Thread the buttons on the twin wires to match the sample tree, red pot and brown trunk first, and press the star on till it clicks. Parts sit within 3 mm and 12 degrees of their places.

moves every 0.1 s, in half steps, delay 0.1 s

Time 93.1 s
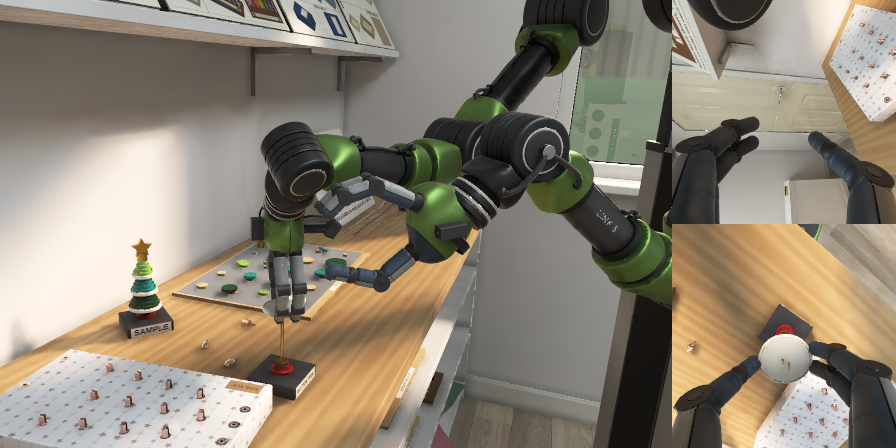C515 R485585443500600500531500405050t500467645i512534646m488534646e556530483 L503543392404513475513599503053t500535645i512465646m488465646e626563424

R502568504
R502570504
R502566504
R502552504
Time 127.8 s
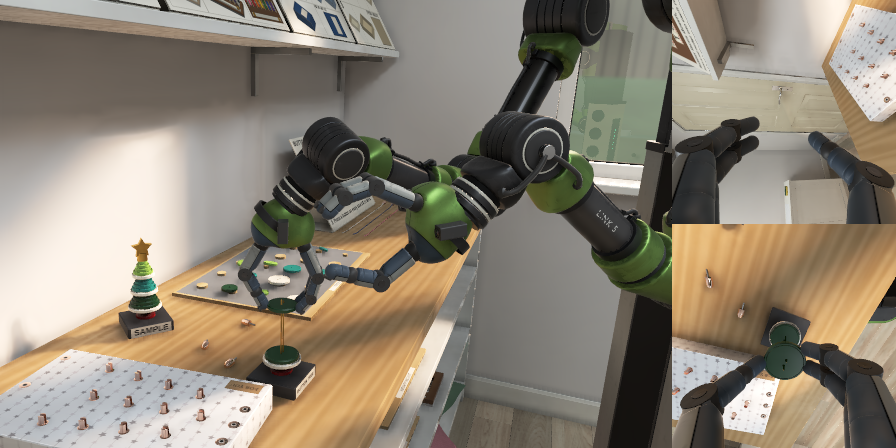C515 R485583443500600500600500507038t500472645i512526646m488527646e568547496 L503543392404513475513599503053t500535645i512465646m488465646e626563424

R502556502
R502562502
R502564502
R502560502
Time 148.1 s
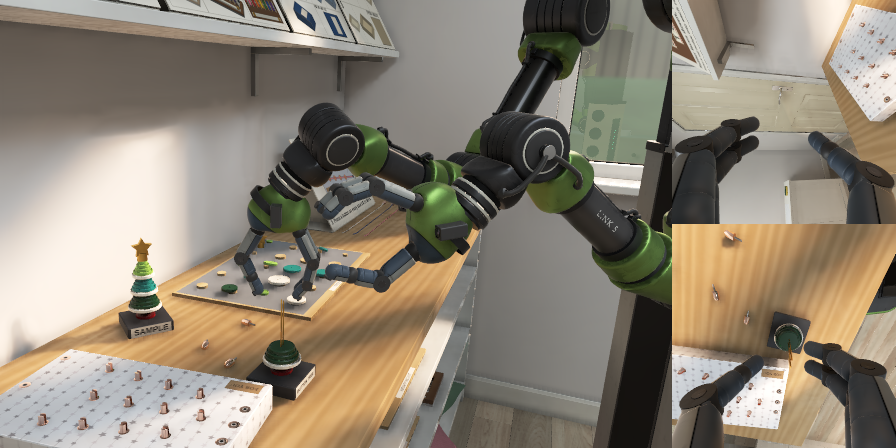C515 R483577447500600499600500496043t500469646i512530647m488530647e566546497 L503543392404513475513599503053t500535645i512465646m488465646e626563424

R452538630500516500500
R452544630500516500500t500501500m500499500
R452548630502516500500i500499500
R452548630502518500500
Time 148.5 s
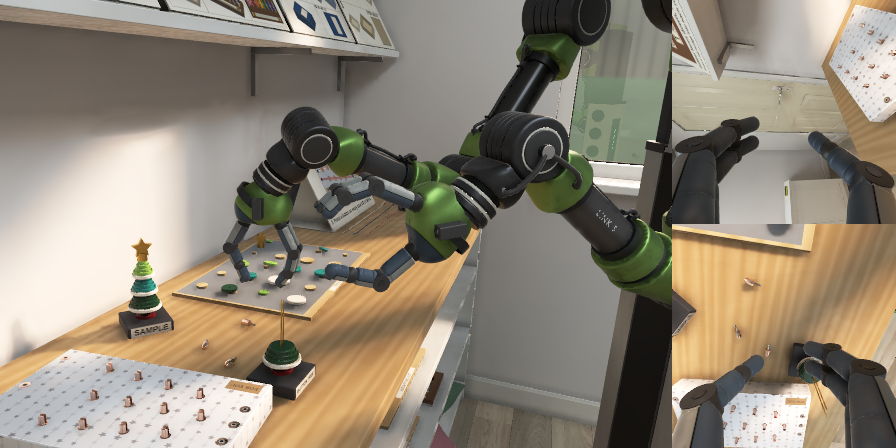C515 R475582467500600499599499488043t500469646i512530647m488529647e565549505 L503543392404513475513599503053t500535645i512465646m488465646e626563424

R450550628500518500500t500501500
R452550630500518502500m500499500
R452550630500516502500t500501500i500499500
R452550630500516502500
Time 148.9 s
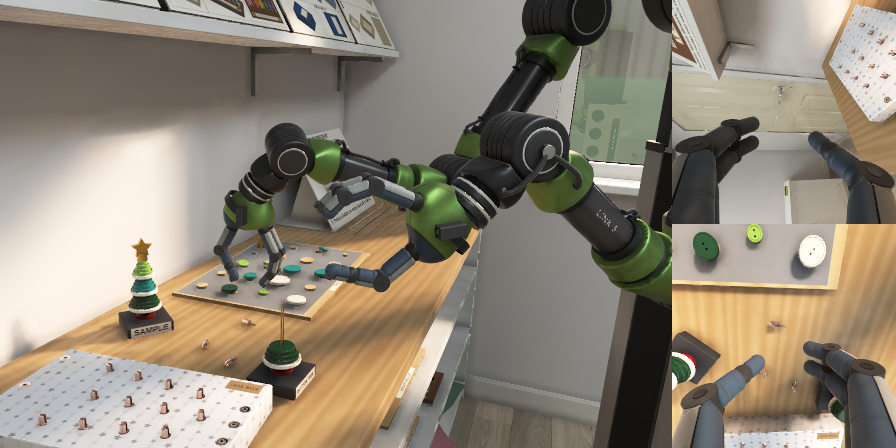C515 R466590487501600499598499478041t500470646i512529647m488529647e563550513 L503543392404513475513599503053t500535645i512465646m488465646e626563424

R452548630500516500500t500501500i500499500m500499500
R452548628500518500500
R453544620500516502500i500499500
R458540608502514502500
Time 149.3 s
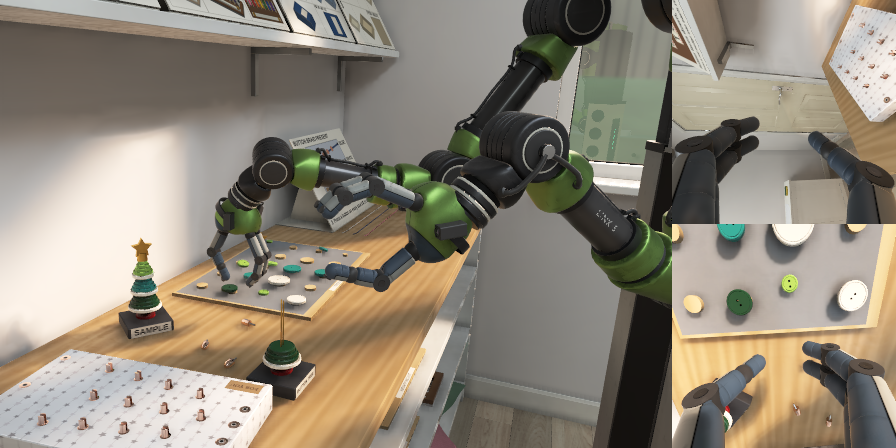C515 R458598508501600499595499469040t500471646i512528647m488528647e559548520 L503543392404513475513599503053t500535645i512465646m488465646e626563424

R468532585502510502500
R479520560502508502500
R491512535
hold
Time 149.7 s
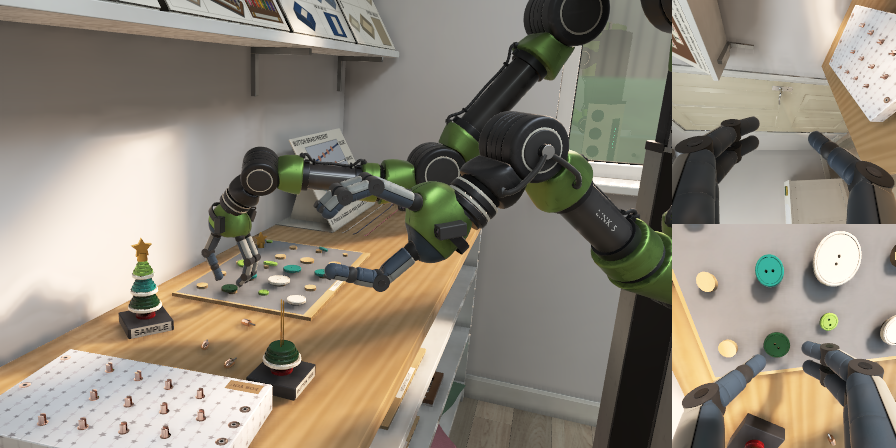C515 R452604523501600500593499463039t500471646i512527647m488527647e554545525 L503543392404513475513599503053t500535645i512465646m488465646e626563424

R500500506
hold
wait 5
R502498498
hold
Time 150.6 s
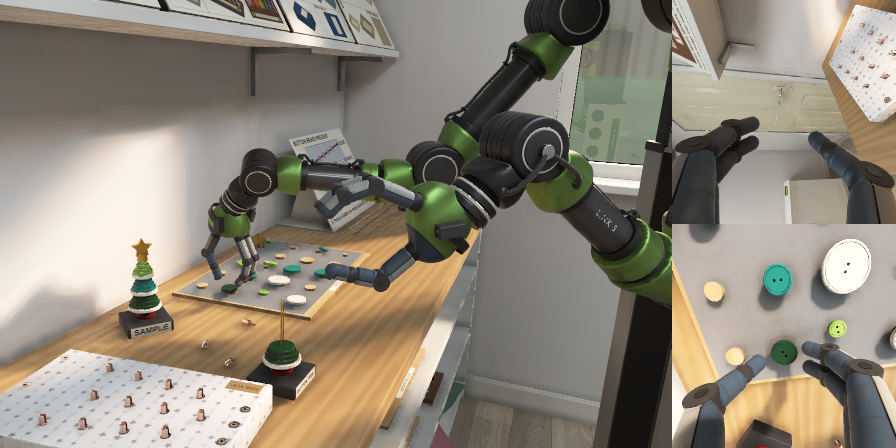C515 R451605525500600500592500462039t500471646i512527647m488527647e554545526 L503543392404513475513599503053t500535645i512465646m488465646e626563424

hold
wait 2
R502502500
R502508500
R502518500
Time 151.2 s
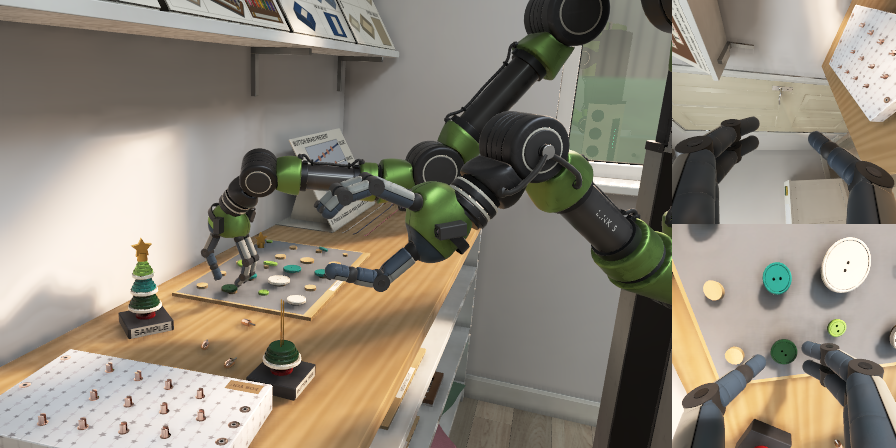C515 R451605525500600500592500462039t500471646i512527647m488527647e554545526 L503543392404513475513599503053t500535645i512465646m488465646e626563424

R502524498
R500524498
R502520498
hold
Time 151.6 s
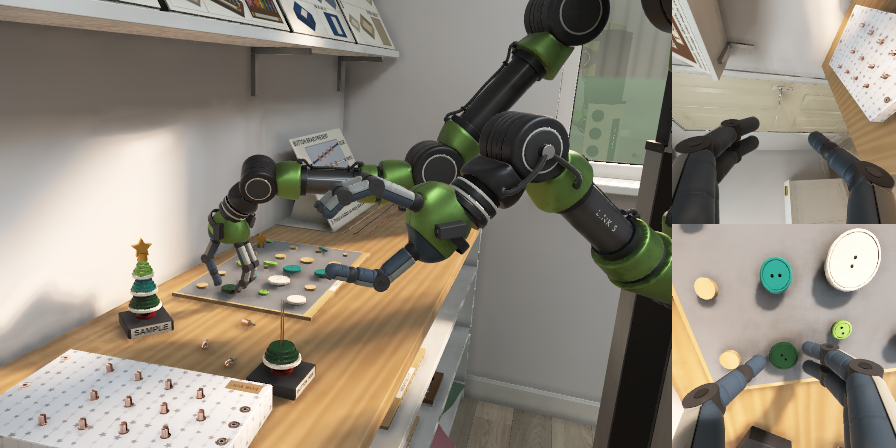C515 R451609525500600500592500462039t500471646i512527647m488527647e553545526 L503543392404513475513599503053t500535645i512465646m488465646e626563424

hold
hold
Rt500504500i500496500m500495500
Rt500505500i500495500
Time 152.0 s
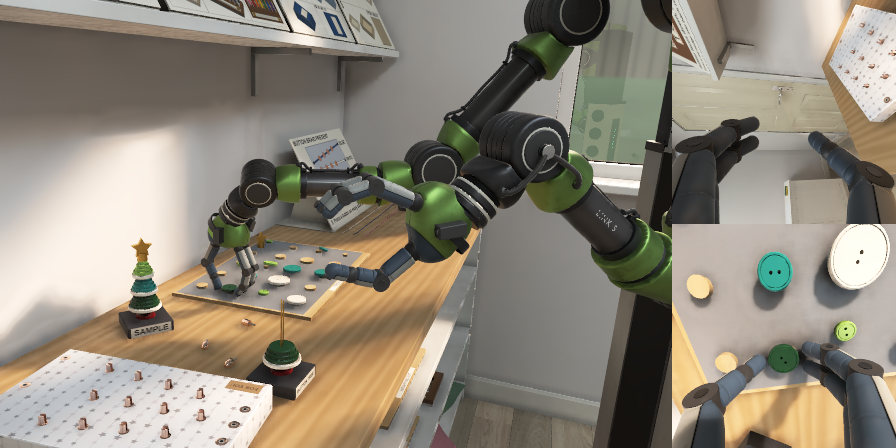C515 R451610525500600500592500462039t500471646i512527647m488527647e553545525 L503543392404513475513599503053t500535645i512465646m488465646e626563424

Rt500505500i500495500m500494500
Rt500505500i500495500m500494500
Rt500505500i500495500m500494500
Rt500501500i500499500m500499500
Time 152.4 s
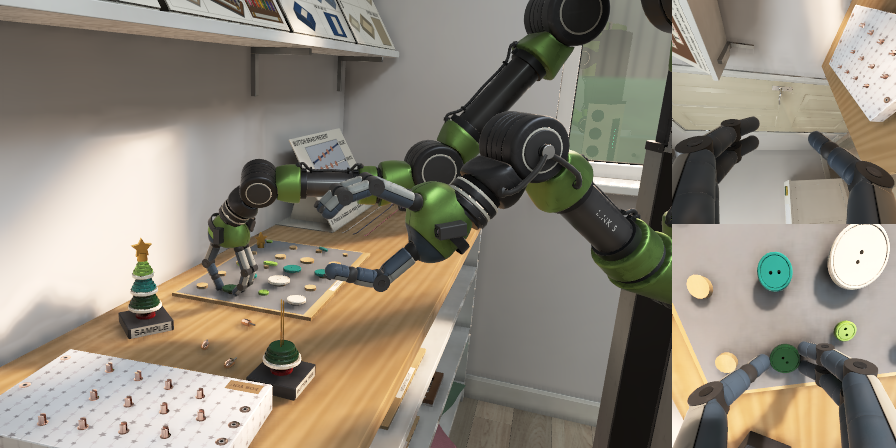C515 R451610525500600500592500462029t500476646i512523647m488522647e553545525 L503543392404513475513599503053t500535645i512465646m488465646e626563424

Rt500507497i500495498m500495498
Rt500513495i500491497m500490496
Rt500517493i500488496m500487495
Rt500515494i500488496
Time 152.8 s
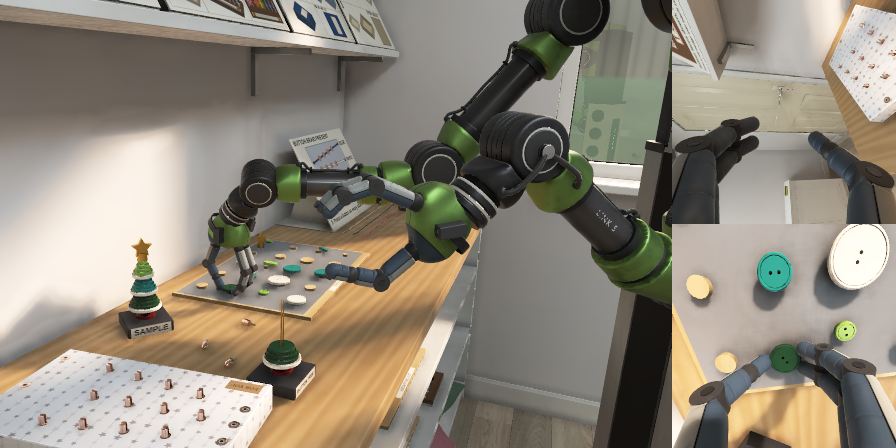C515 R451610525500600500592500462026t500478645i512522647m488521647e553545526 L503543392404513475513599503053t500535645i512465646m488465646e626563424

Rt500515495i500487496
Rm500487496
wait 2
R502488500
R502476498
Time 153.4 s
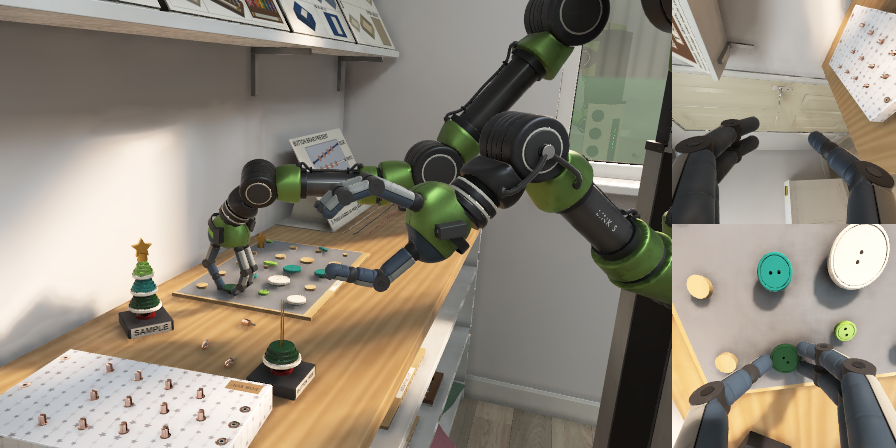C515 R451610525500600500592500462025t500479645i512522646m488520647e553545526 L503543392404513475513599503053t500535645i512465646m488465646e626563424

R508458477498504500500
R518448452500510500500
R528442422500516500500
R536444399500520500500
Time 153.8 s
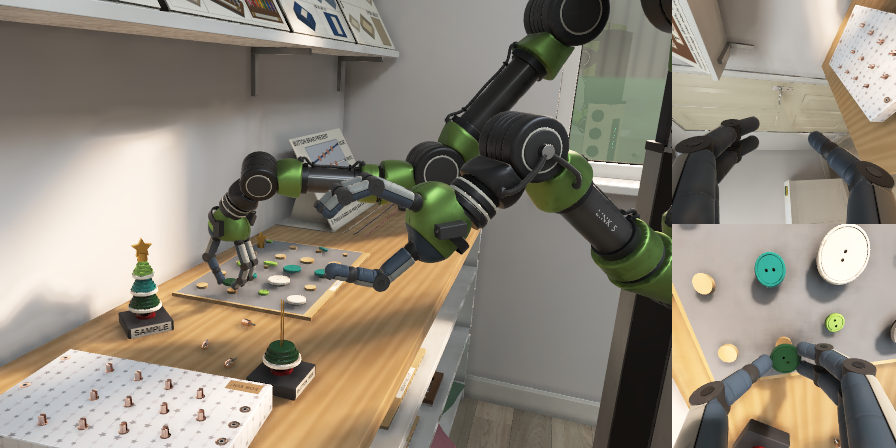C515 R452605522500600500592500460025t500479645i512522646m488520647e554545524 L503543392404513475513599503053t500535645i512465646m488465646e626563424

R541446386500522500500
R545448380500524498500
R545448378500524498500
R545448378500524498500
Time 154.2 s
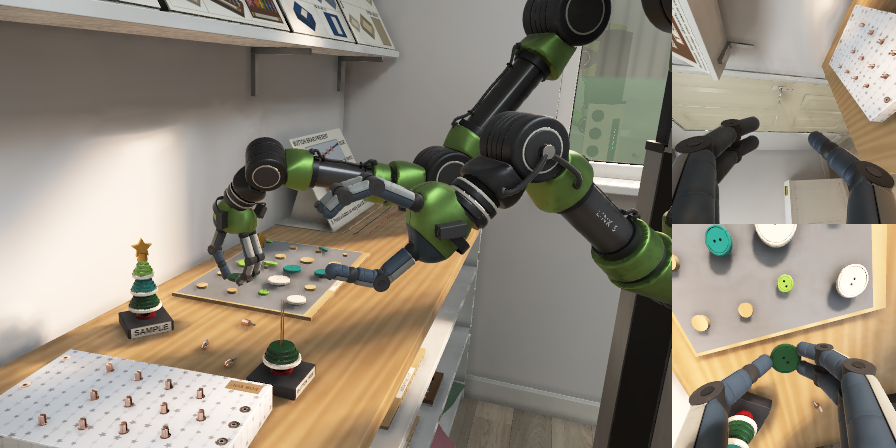C515 R458596505500600500586500450025t500479645i512522646m488520647e557547517 L503543392404513475513599503053t500535645i512465646m488465646e626563424

R543448378500524500500
R543448378500524500500
R543446378500524500500
R545448378500524498500
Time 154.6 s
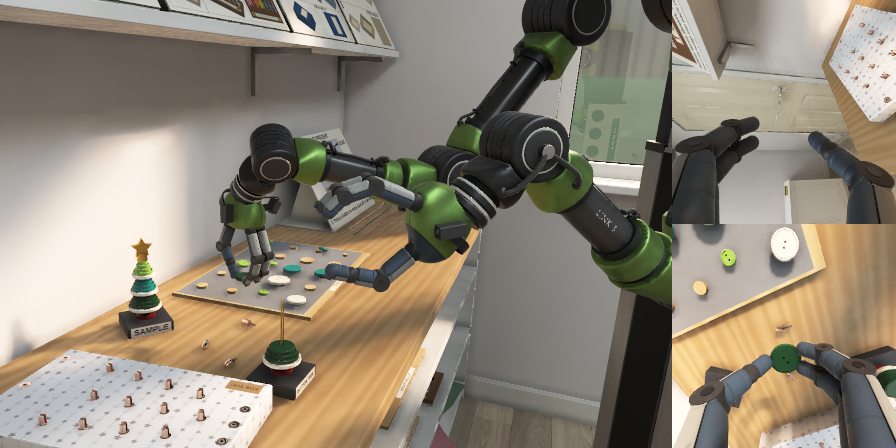C515 R465588485500600500579500438025t500479645i512522646m488520647e557545508 L503543392404513475513599503053t500535645i512465646m488465646e626563424

R545448378500524498500
R545448378500524498500
R545450378500524500500
R545454380500524500500
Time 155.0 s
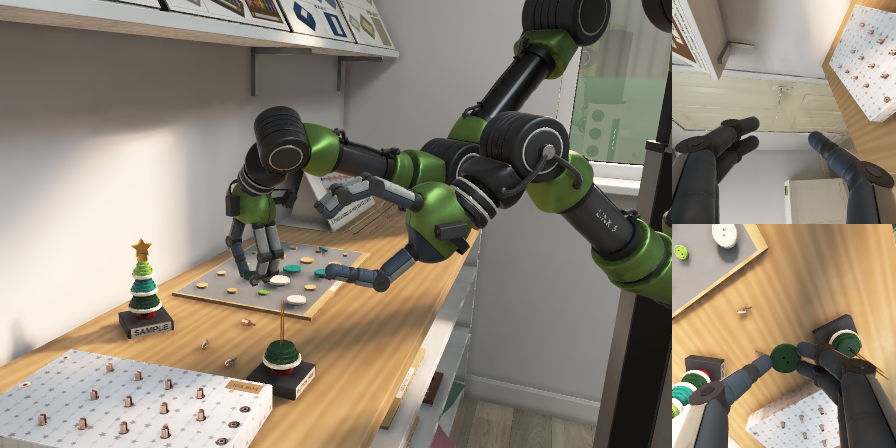C515 R471580465500600500570500428025t500479645i512522646m488520647e556540497 L503543392404513475513599503053t500535645i512465646m488465646e626563424

R543468386500522500500
R538484399500520500500
R530500421498514500500
R522508448498510498500
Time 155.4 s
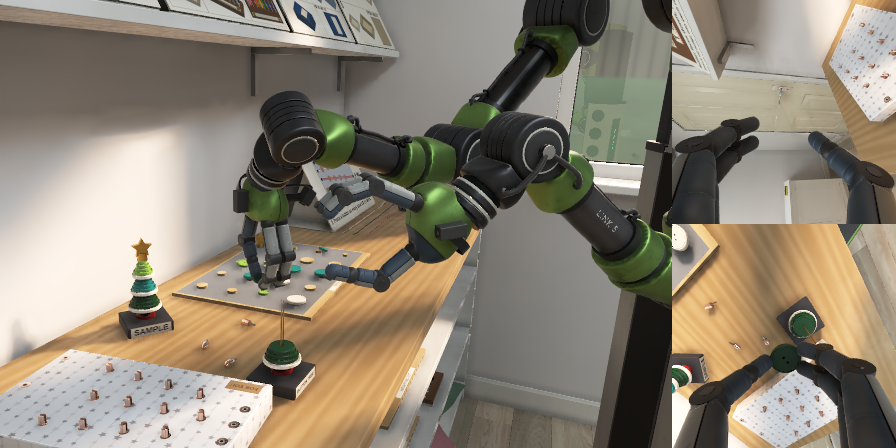C515 R478575446500600500560500420025t500479645i512522646m488520647e555532486 L503543392404513475513599503053t500535645i512465646m488465646e626563424

R512508473
Rt500514495i500486495
hold
hold
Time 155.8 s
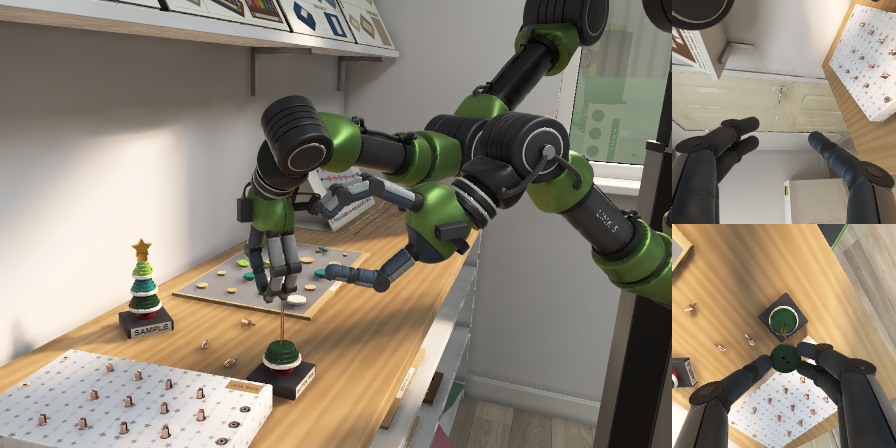C515 R481576439501600500556499417025t500479645i512522646m488520647e555528482 L503543392404513475513599503053t500535645i512465646m488465646e626563424

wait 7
R502498504
hold
hold
hold
R502498504
R504500506500500502500
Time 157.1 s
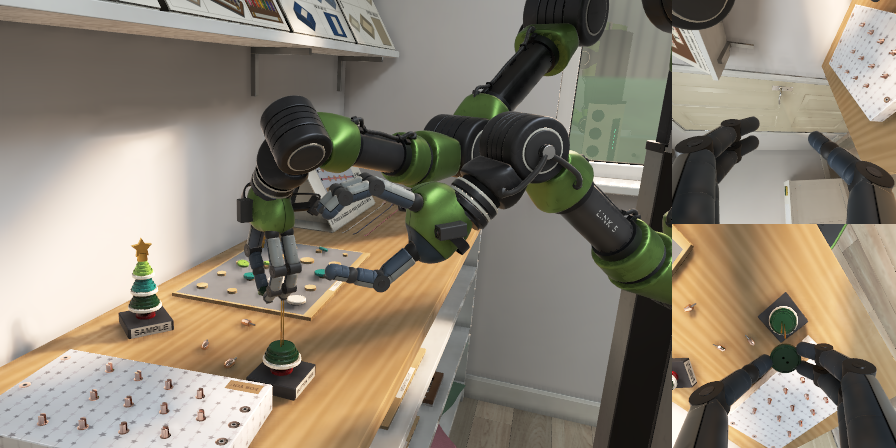C515 R480576439501600499556499417025t500479645i512522646m488520647e555528482 L503543392404513475513599503053t500535645i512465646m488465646e626563424

R507500508
R511498507
R513498509
R515498509
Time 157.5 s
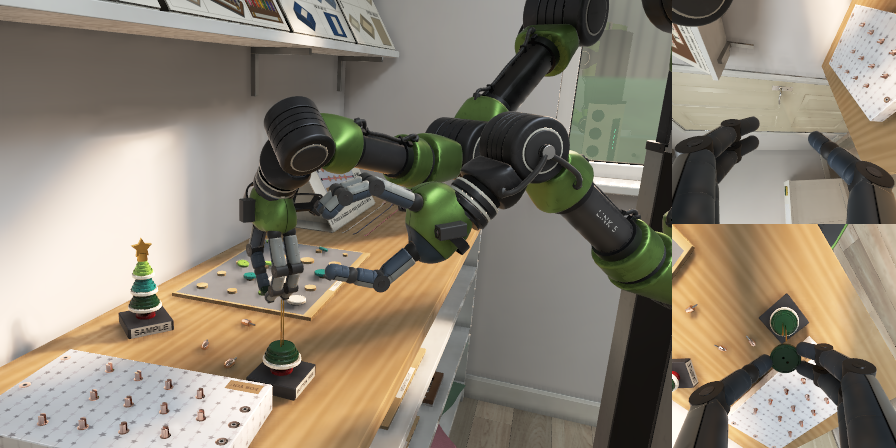C515 R481576440500600500556500417025t500479645i512522646m488520647e556530482 L503543392404513475513599503053t500535645i512465646m488465646e626563424

R515500511
R513498511
R513498511502500500500
R513500509
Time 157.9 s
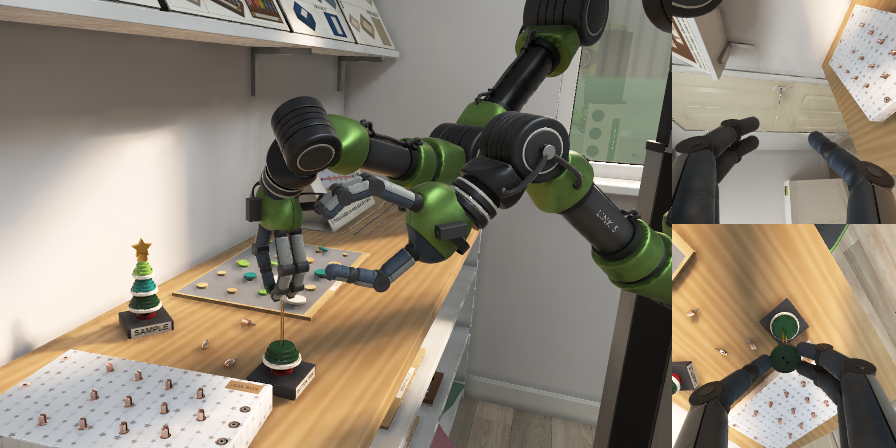C515 R483576441500600500556500417025t500479645i512522646m488520647e557532484 L503543392404513475513599503053t500535645i512465646m488465646e626563424

R513502509
R509506507
R506508506
R504510504
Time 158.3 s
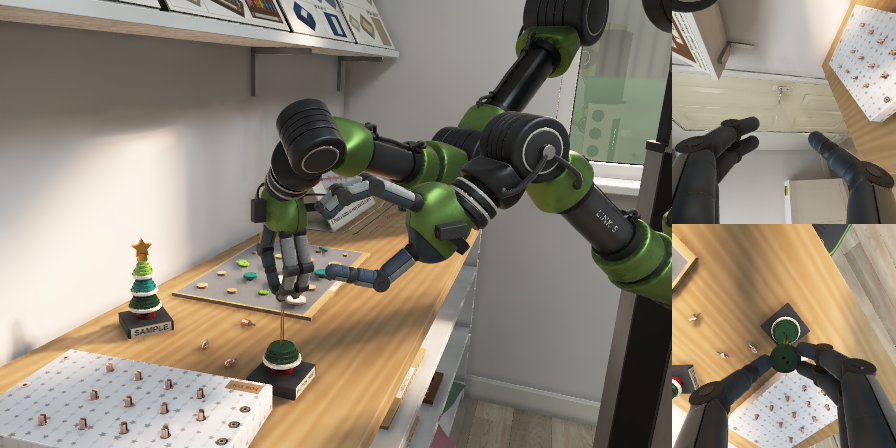C515 R485577443500600501556500417025t500479645i512522646m488520647e559534484 L503543392404513475513599503053t500535645i512465646m488465646e626563424

R502512502
R502512502
R502512502
R502512502
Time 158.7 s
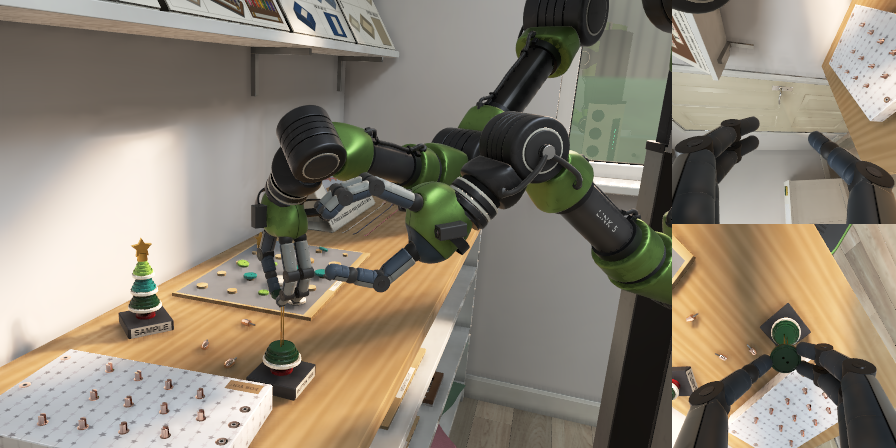C515 R485579443500600501556500417025t500479645i512522646m488520647e559534485 L503543392404513475513599503053t500535645i512465646m488465646e626563424

R502514502t500513496m500487495
R502516504
R502498502
hold
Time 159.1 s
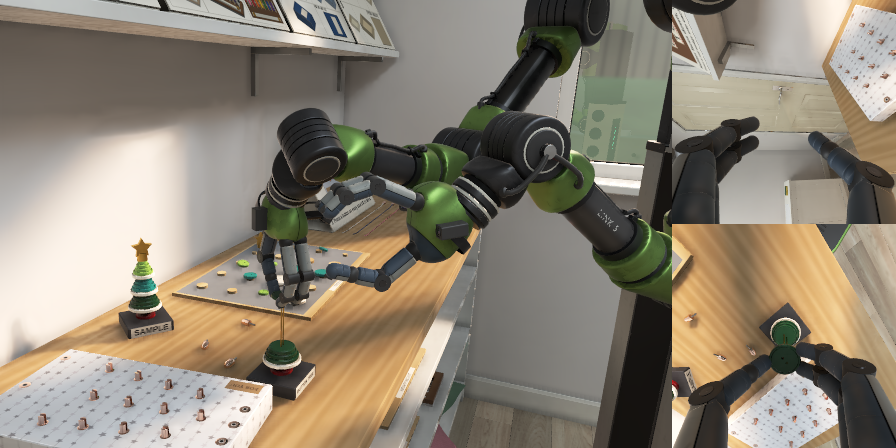C515 R485580442500600500556500417025t500478645i512521646m488519645e559534485 L503543392404513475513599503053t500535645i512465646m488465646e626563424

Rt500514496m500489497
hold
R502498504
hold
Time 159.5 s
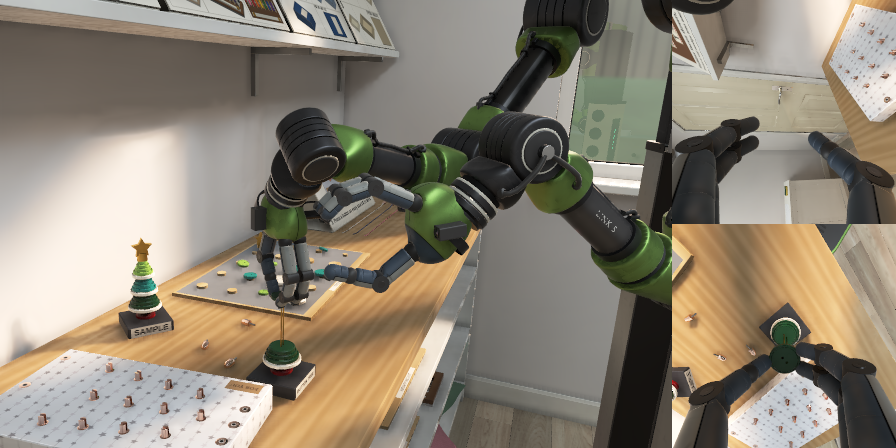C515 R485579442500600500556500417025t500478645i512521646m488519646e559534485 L503543392404513475513599503053t500535645i512465646m488465646e626563424

R502496504
R502494504
R502490504
R502484502
R502480502
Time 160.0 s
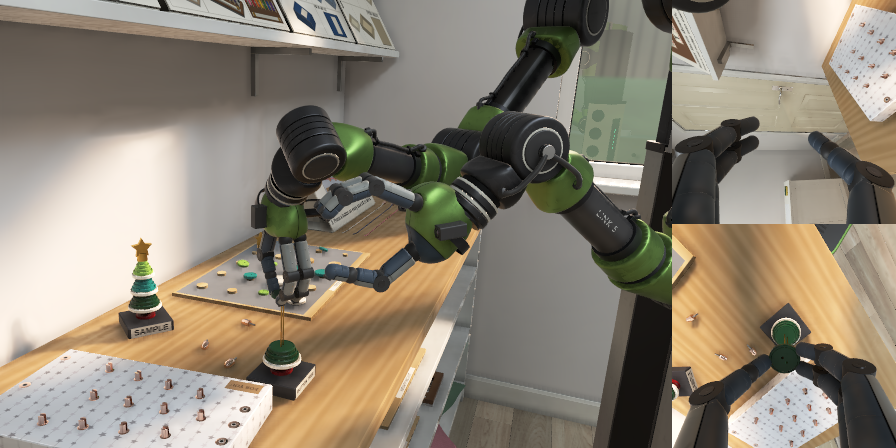C515 R485579443500600501556500417025t500478645i512521646m488519646e559534485 L503543392404513475513599503053t500535645i512465646m488465646e626563424

R502480502
R502484502
hold
R500496500
